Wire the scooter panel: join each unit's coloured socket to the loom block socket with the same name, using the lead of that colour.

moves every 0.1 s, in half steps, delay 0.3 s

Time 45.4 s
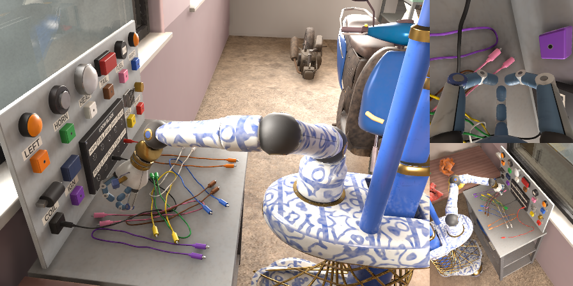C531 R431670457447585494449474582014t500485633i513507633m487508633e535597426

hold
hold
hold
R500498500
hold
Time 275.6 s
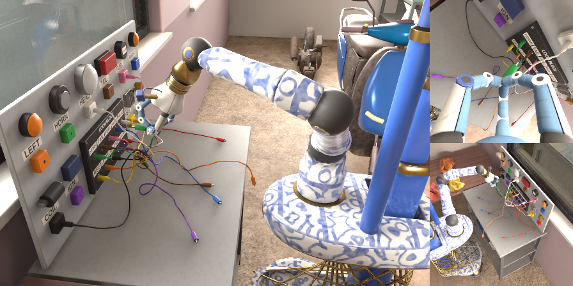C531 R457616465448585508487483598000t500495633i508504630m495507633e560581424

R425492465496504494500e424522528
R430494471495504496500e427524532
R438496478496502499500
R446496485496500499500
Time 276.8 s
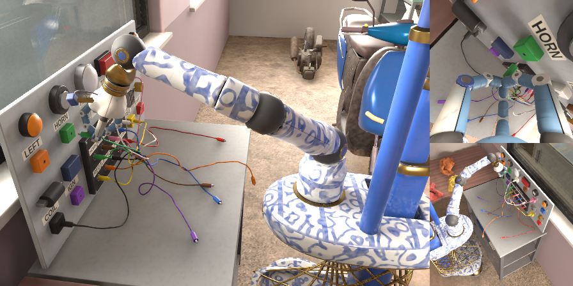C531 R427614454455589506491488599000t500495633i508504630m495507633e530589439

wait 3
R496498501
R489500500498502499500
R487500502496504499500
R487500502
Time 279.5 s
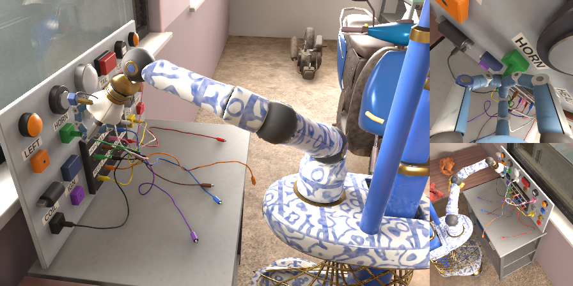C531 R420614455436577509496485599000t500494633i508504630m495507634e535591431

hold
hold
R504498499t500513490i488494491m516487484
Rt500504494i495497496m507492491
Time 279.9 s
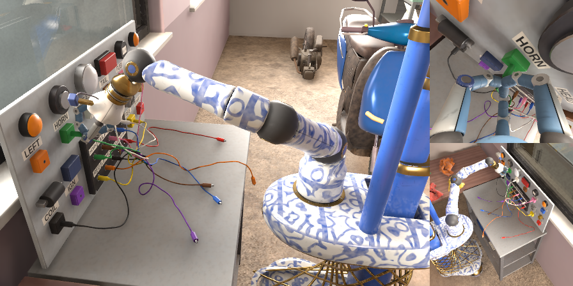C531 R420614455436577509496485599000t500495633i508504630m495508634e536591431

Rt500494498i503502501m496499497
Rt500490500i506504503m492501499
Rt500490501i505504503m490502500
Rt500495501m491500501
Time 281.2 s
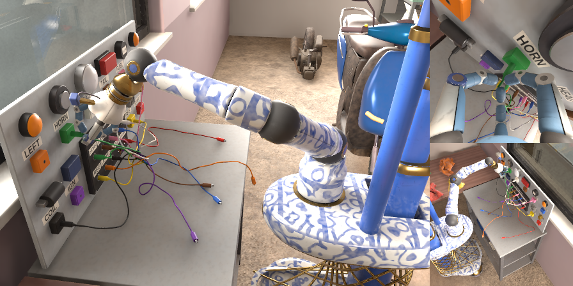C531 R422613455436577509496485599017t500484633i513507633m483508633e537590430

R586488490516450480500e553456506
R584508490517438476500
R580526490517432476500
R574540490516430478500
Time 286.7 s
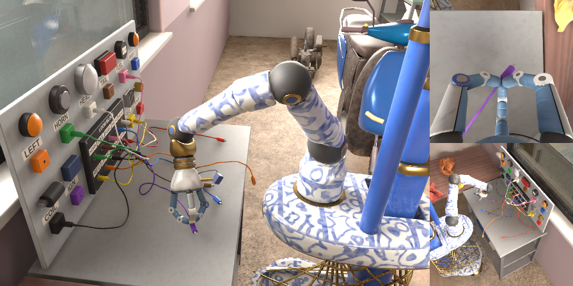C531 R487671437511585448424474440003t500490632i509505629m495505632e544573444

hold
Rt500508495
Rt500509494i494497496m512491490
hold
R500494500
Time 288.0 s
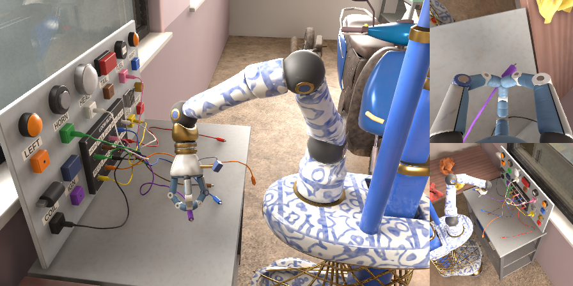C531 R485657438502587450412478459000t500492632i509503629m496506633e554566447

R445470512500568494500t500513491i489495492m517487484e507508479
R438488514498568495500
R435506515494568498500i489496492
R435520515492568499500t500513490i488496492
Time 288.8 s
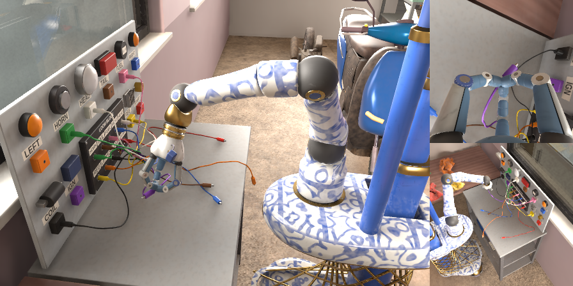C531 R461649444466587463415489552000t500493633i508502629m497506634e555571438

R437534510479566505500
R435528509476562507500e476538472
R428524511476560508500
R426518512478548507500
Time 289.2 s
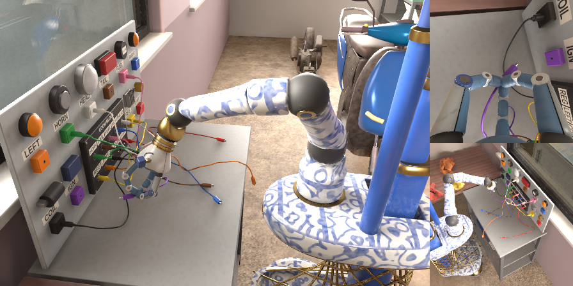C531 R448656446449582472450498586000t500493633i508502629m497506634e550578433

R428512511485530505500
R437506510
R455502507499504502500e466526505
R475502504e480518502
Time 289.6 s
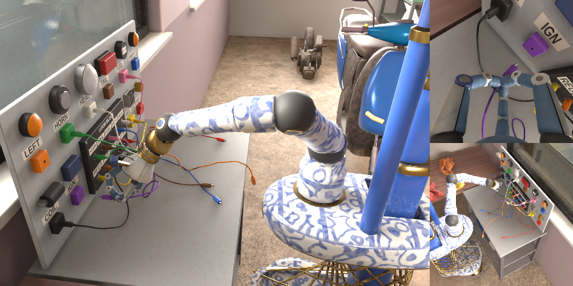C531 R434660448439576480480510598000t500493633i508502629m497506634e544584430

R489502500499500502500t500511492i491497494m514488487e492508499
Rt500510493i492498495m513488488
hold
R502500501
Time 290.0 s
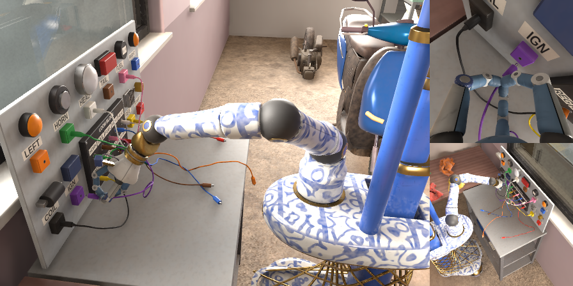C531 R425660449437575481483511598000t500493633i508502630m497506634e537590431

hold
hold
hold
hold
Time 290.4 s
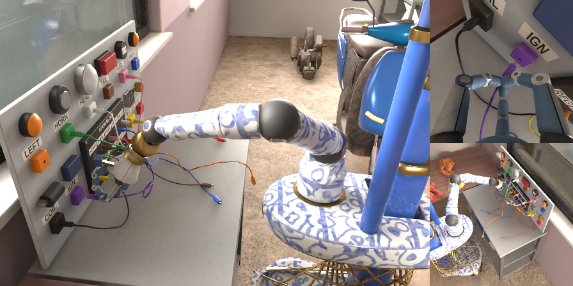C531 R425660450437575481483511598000t500493634i508502630m497507634e537590431

hold
R497498501497502497500
R493498502496504494500
R491498501494506494500
R492498499494506494500
R494500500
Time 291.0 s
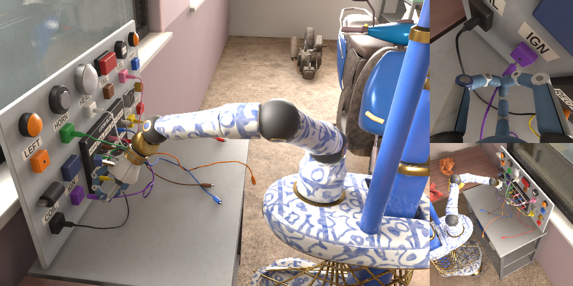C531 R425660450438576480484513598000t500493634i508502630m497506634e536590432

R493500502498502499500
R493500502
R491498501
R491498501501500504500
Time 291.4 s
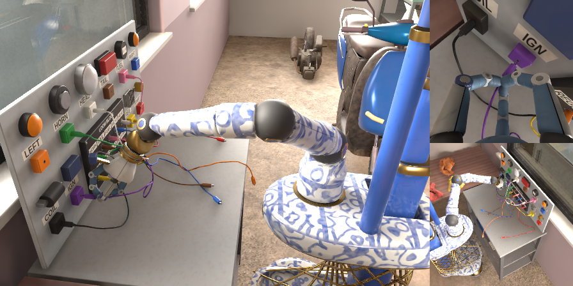C531 R423660450440577480488516598000t500493634i508502630m497506634e534591433

R489498502501502509500
R486500504500504511500t500511491i490497493m515487486
R483500505503504510500t500513490i489496492m516486484
R483500507502504507500t500514489i488495491m517486482
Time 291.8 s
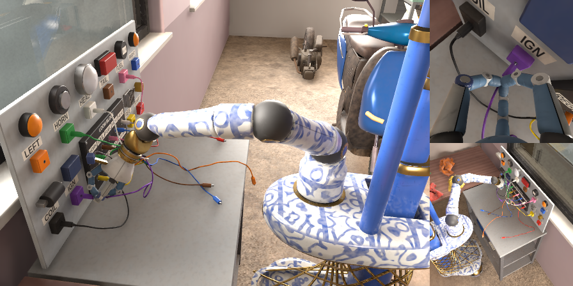C531 R422660450439577480488516598000t500493634i508502630m497506634e533591433

R480500508500504506500
R476502508501502504500i488496491
R473502510
hold
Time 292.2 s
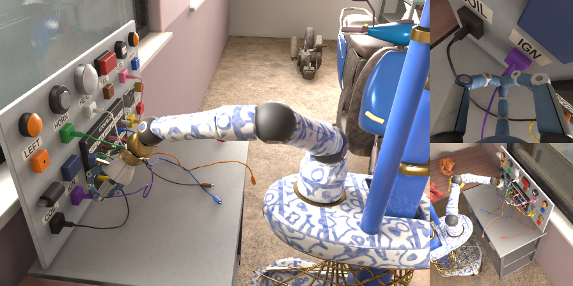C531 R421660450434573482490515598000t500492633i508502629m496506634e534592432

hold
R490498505
R497500501
R504498501
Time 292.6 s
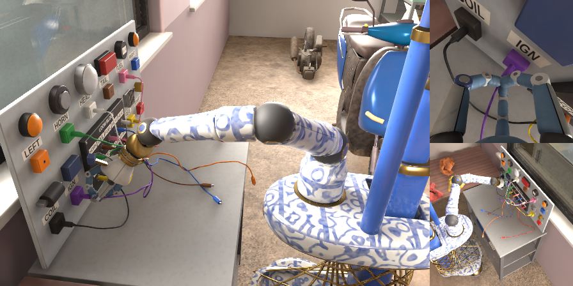C531 R420660450433572482489514598000t500492633i508502629m496506634e533592432

R506498500e506500494
hold
R504500499t500512491i490497493m516486485
Rt500511492i491497494m514487487
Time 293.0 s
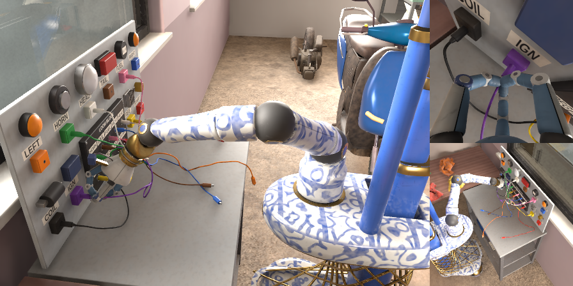C531 R420660450433572483490514599000t500493633i508502630m497507634e535591431

Rt500512491i489497493m515486485
Rt500513490i488496491m516485483
Rt500513489i487495490m518486482
Rt500508492i491498493m512490487
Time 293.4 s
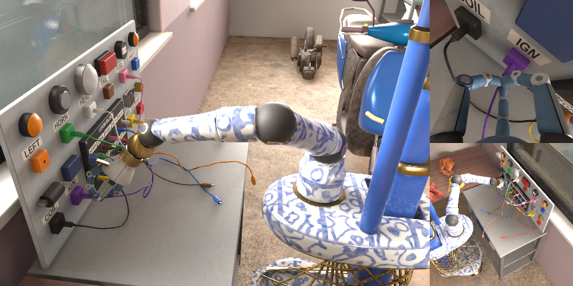C531 R420660450433572483490514599000t500493634i508502630m497507635e535592431

Rt500499496i499502499m500497494
Rt500492499i504505502m491502498
Rt500491500i505506503m489502499
Rt500492501m489502500
Rt500497500m492500500
Rm498499500
Rt500501500
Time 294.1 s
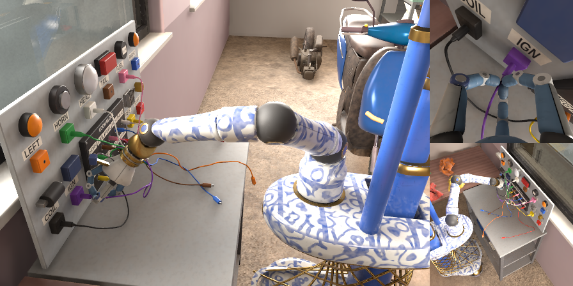C531 R421660450433572483490514599012t500485633i512506632m490508632e535592431

R502498501
R504496501m501500500
R515492501
R527484503503498499500
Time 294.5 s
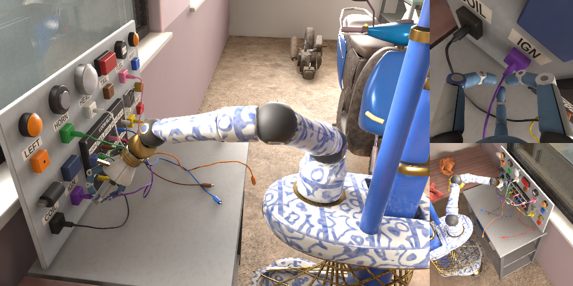C531 R421660450433572483490514599016t500484633i513508633m486508632e535591431

R544474507512486496500
R558466510522470493500e537464503
R560466515534454489500e527470507
R555472517541442485500e514476514
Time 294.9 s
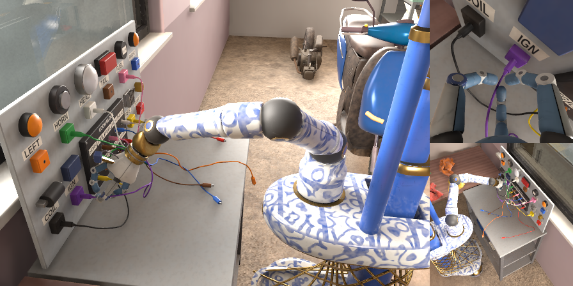C531 R427657451434573483486511598015t500484633i513508633m486508632e540587431

R550476522542434483500e503478520
R548478526540432484500e497480527
R547482529535430485500e494480530
R546484531531428483500e489482532
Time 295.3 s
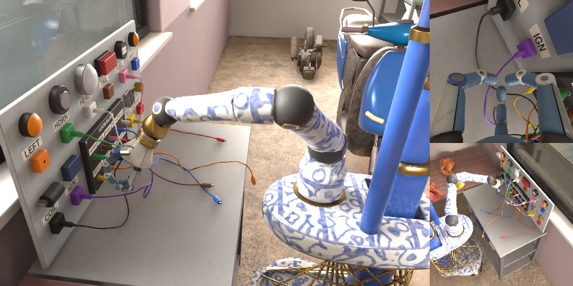C531 R438651453446582481455491589015t500484633i513508633m486508632e544582432

R546488533529426485500e486484533
R543490534524424485500e484486534
R543494534521422484500e481490536
R542496536516422484500e478492537
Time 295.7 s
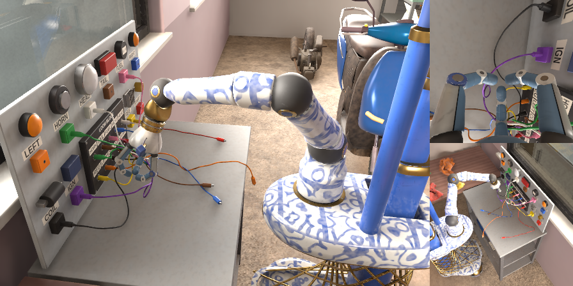C531 R449648460468592479413479544015t500484633i513508633m486508632e543577440

R542500536512422485500e479494535
R544502539510422484500e477496536
R542506538505422485500e475500534
R539508539501422485500e473504533
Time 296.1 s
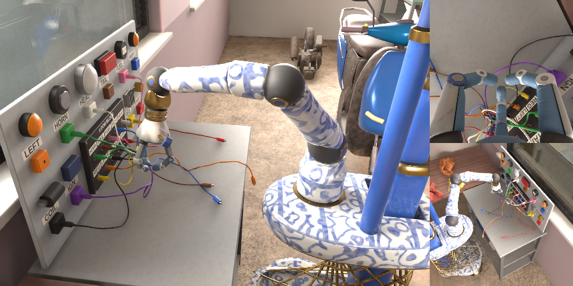C531 R459647467489597479402486487015t500484633i513508633m486508632e539575447

R537510539495424485500e473506533
R538514537493422485500e472508532
R538518537488424485500e472510530
R536522536484424484500e470514530
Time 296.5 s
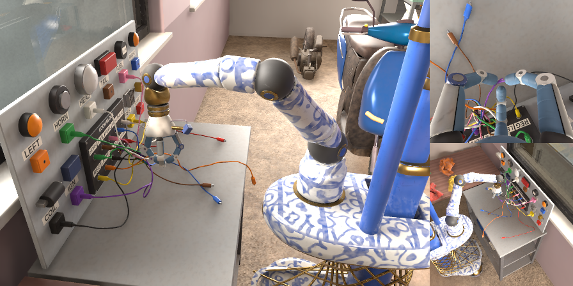C531 R468649475511597479424495436015t500484633i513508633m486508632e534575454

R536526536480424484500e468518529
R534530535478426484500
R533540537474430484500
R532550537473436486500
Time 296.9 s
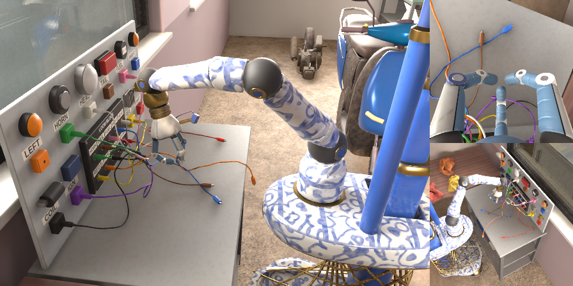C531 R477653483532593481469491405015t500484633i513508633m486508632e528577461

R527560531480456491500
R521564524489476494500e475526504
R511552517
R502534507
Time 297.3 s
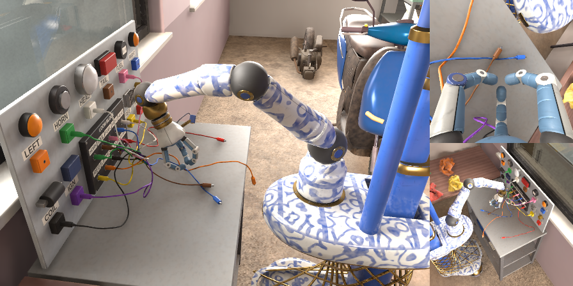C531 R483661490548586483508476403015t500484633i513508633m486508632e523581466

R501516503
hold
hold
hold
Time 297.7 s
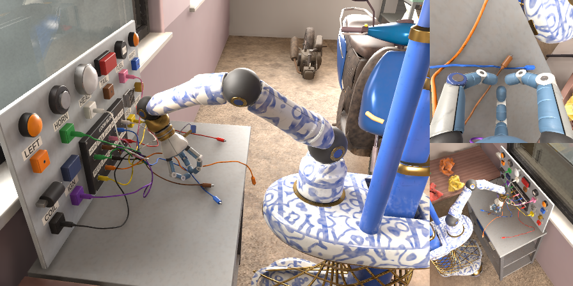C531 R486671493551585484514473405015t500484633i513508633m486508632e519585467

hold
R500500500
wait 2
R515512495500496500500
R527524488500492500500
R530532487
R525534490500496500500
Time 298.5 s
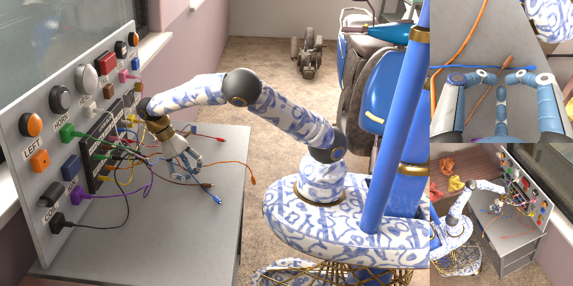C531 R486672493550585484514474405015t500484633i513508633m486508632e519585466

R515528495
R506520500500498500500
R501512503
R500508500
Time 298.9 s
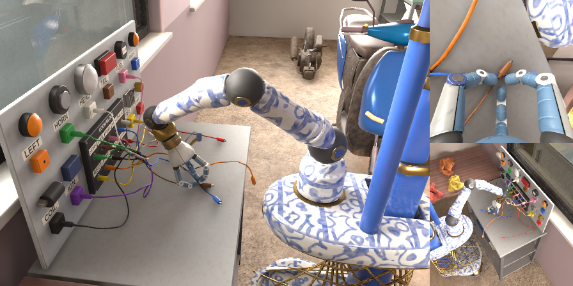C531 R492678490551585486518473405015t500484633i513508633m486508632e520585464

R503508499
R504510499t500501501m502499500
R504512499t500504501m504498500e496508492
R503514497i500500501e496510494
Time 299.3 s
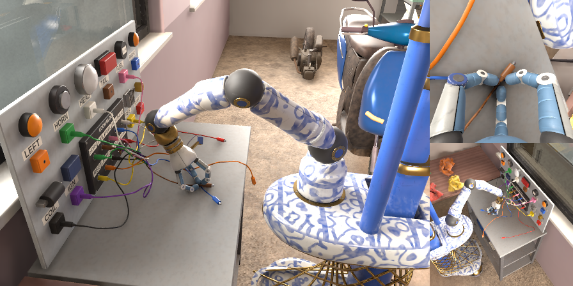C531 R492680490551585486519474405015t500486632i514508633m486508632e520585464

R503516497t500503501i501500501m504498500
R503516497t500498501m504498500
Ri501500501m504497500
Ri502500502m504497500
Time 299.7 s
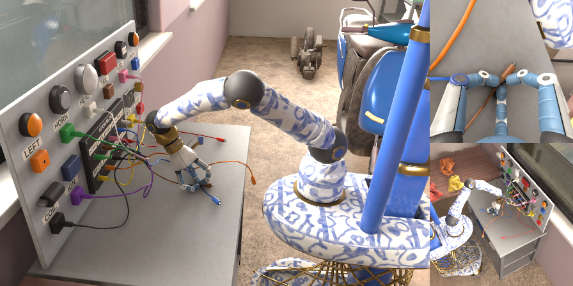C531 R492680491551585487519474405011t500489631i515509631m490506632e520586463

Rm504497500
R503512497m504497500
R503506497i502501502m504497500
R503498497m505496500
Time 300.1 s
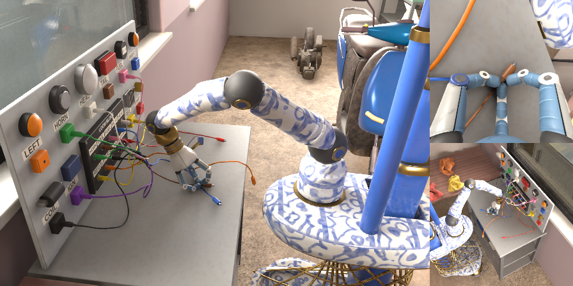C531 R492681491551585487518474405009t500489630i516509631m493505633e520585463

R503488497m503498499
R503480499t500503499i495497497m506496494
R500474500t500505498i493496497m506496494
R500470500i494496497m505497495
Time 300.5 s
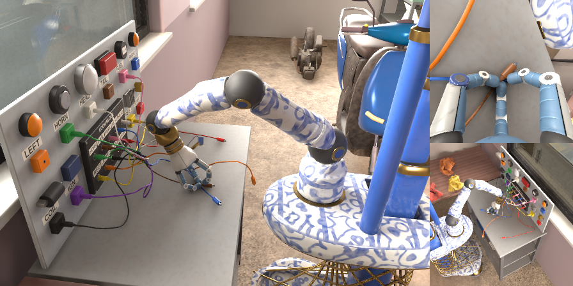C531 R492680490551585487519474405009t500488631i517510632m495503634e521585463

R500468500i498499500m504497497
R500470500
R500482500i499500500
Rm505496496
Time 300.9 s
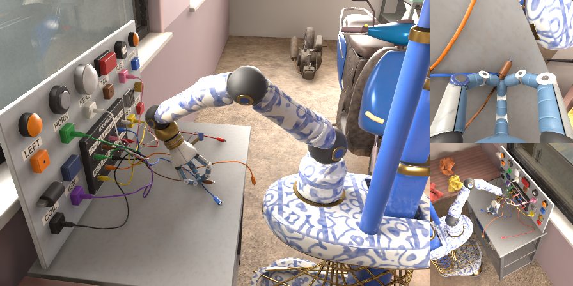C531 R492675490551585486519474405003t500489632i512507630m498502633e522582464

hold
Rt500504498
hold
R500498500
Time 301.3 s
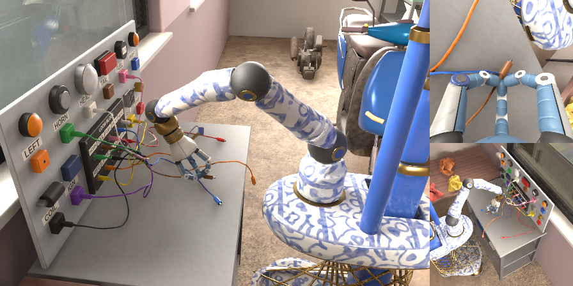C531 R492671490551585486519474405003t500489632i512507630m498503633e524581464

R500496500i499499500e498502493
R500492500
R500492500
R499488502
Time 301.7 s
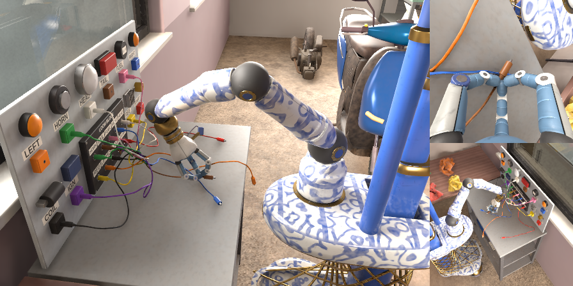C531 R492671490551585486518473405002t500489632i511507630m498503633e524581464

R499488502
R500492500
hold
hold
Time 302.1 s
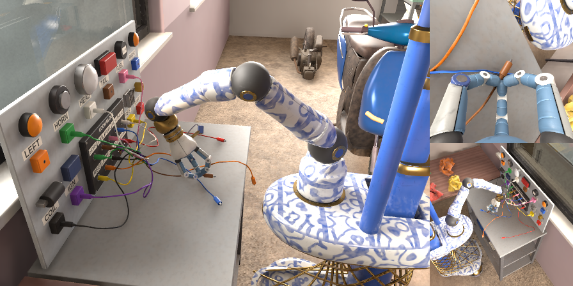C531 R492669490551585486519473405002t500489632i511506631m498503633e525580464

hold
R502486501
R501472503502502501500
R500450506508514503500
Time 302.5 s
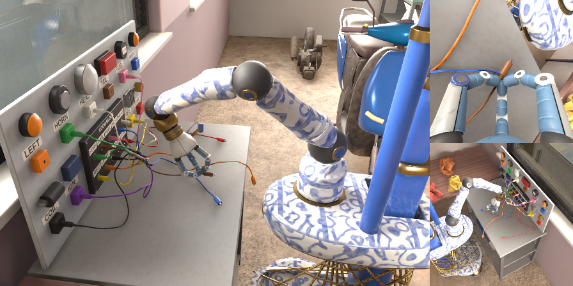C531 R492668490551585486519473405002t500489632i511506631m498503633e525580464

R497434509514528507500
R495432513519546511500t500504498e537470498
R493440514523558512500e536472494
R490448516523564512500e536474496
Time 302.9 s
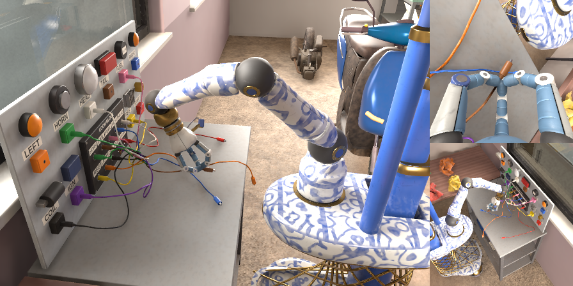C531 R492661491549586486512477403002t500489632i511506631m498503633e529575465

R490450518523566514500e536476496
R487452519520568516500m506495496e533478497
R487454519516568514500e530480498
R486456521512568513500e526484499
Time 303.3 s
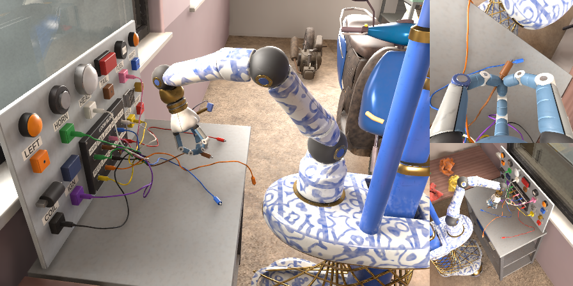C531 R490650494536592484477492403002t500490633i511506631m498503633e535570464

R484456522511570512500t500504498i498499499e524486498
R482458521506570513500t500504498i497499499m505495495e520488498
R481460523504570514500i496498498m506495494e518490498
R484468520500556511500t500505497i495498497m507494493
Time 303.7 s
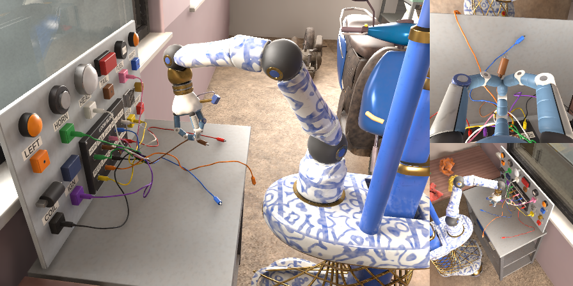C531 R486639498515597482429498430000t500491632i512506631m500502633e543565463

R492484510498528506500t500506497m505495493
R497496503499508502500t500506496i494497496
Rt500506496i493497496m506494492
Rt500504498i497498498m503496495
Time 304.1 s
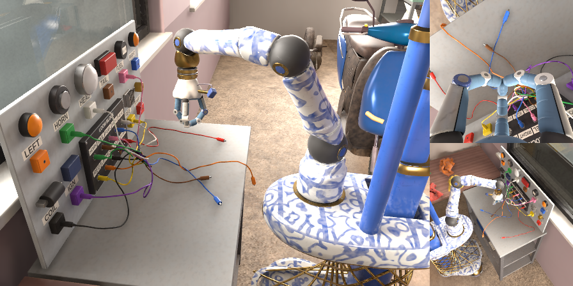C531 R483632502499598481407493465000t500491632i511506631m500502633e546564463

R500500500500500500500t500501500i501501501m500498499
Rt500500499m500498499
Rt500500499m500498498
Rt500501501i499499502m498500500
Rt500502501i497499501
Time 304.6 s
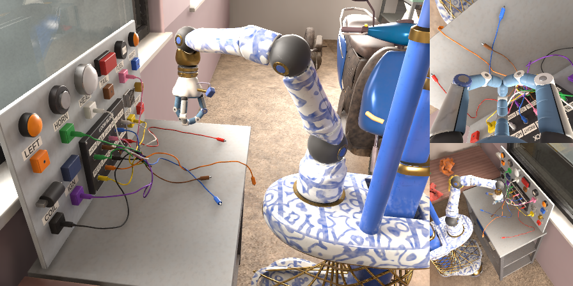C531 R482631503498598481405492469002t500491632i512507631m498504633e546564463

Rt500503501i496498501
Rt500503500i495498500
R500496500t500495500i500500499m493502500
R502484501t500491499i503502499m490504499
R504476499501492498500
R508480494501474496500i503502500
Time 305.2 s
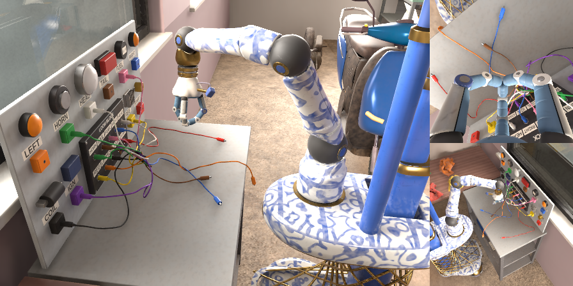C531 R482631503498598481405492468001t500493633i509505634m496505634e546564463

R510496491504456495500t500499500m498501500
R508522490503442491500e485508499
R503544491502432488500m500499500e470518496
R500554494500432487500t500501500e465522496
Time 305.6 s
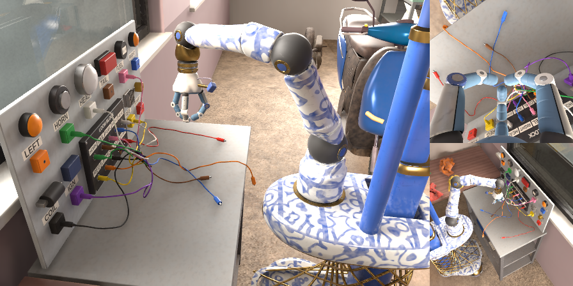C531 R483627502502598482410494457015t500484632i513507632m487509632e547563464

R502554494496432486500e465522498
R499554496495432485500e464522500
R498556495493430485500e461526501
R499556496488430485500e461528501
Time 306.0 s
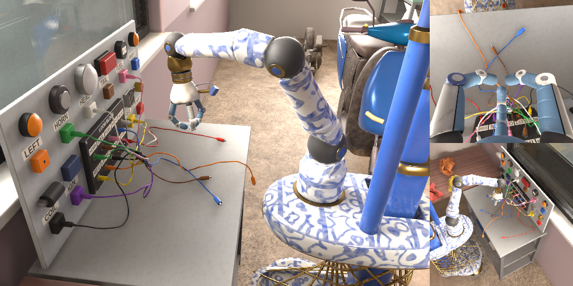C531 R485637500517598487441500419015t500484633i513508632m486508632e540567464

R499556497484432484500
R497554497483434481500
R497554497481436481500
R499554497479438480500
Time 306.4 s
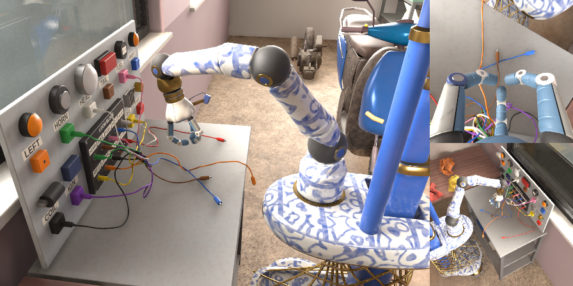C531 R485648499534594493488497401015t500485632i513508632m486508632e532573464

R497556497479444482500e461540501
R497558497483460488500e467538497
R496556499490474492500
R497542501495488496500
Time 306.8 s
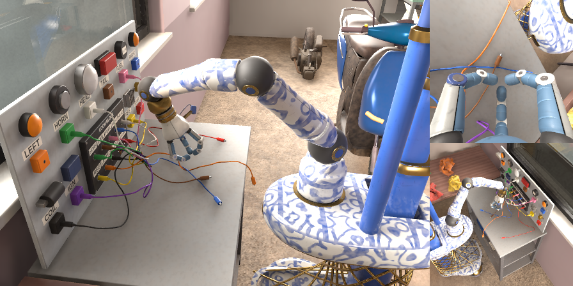C531 R485660499549587500533481407015t500485632i513508632m486508632e523581466

R498526499
hold
R500502500
hold
